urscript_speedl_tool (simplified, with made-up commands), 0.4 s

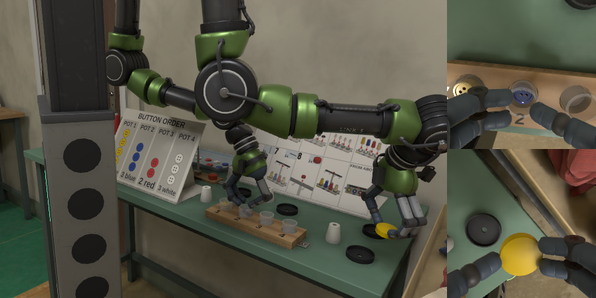R 331 337 638, 2 100 -4, 30 -4 -95, 33, tips 0 -27 129, 12 23 131, -12 24 130. L 69 387 844, -3 100 3, 79 5 -61, 15, tips 0 16 129, 12 -16 130, -12 -16 130. Base. Camera 429, 1 27 96, 100 -3 0

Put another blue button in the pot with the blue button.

right: speedl(in_tool([0.000, 0.000, 0.000, 0.00, 0.00, 0.00]), a=5)
right: rq_move(219)
right: set_thumb([0.000, 0.000, 0.000])
right: set_index([0.000, 0.000, 0.000])
right: set_middle([0.000, 0.000, 0.000])
left: speedl(in_tool([0.042, -0.037, -0.024, 0.00, 0.00, 0.02]), a=5)
left: rq_move(208)
left: set_thumb([0.000, 0.006, -0.001])
left: set_index([0.000, -0.003, 0.000])
left: set_middle([0.000, -0.003, 0.000])
set_base([0.000, 0.000, 0.000])
